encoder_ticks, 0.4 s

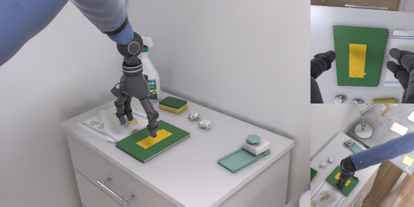R joints -14 127 -8 104 -56 28 70, 595 -711 87, 1 1 -100, 71 71 2, 109, tips 0 -66 176, 15 65 178, -15 65 178. Torso joints 545. Camera -427 -874 658, 89 9 -44, 6 -99 -9
1894,3490,1954,3236,1412,2372,2849,109,0,-66,176,15,65,178,-15,65,178,545

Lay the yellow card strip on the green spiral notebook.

1943,3515,1948,3255,1385,2406,2851,110,0,-66,176,15,65,178,-15,65,178,545
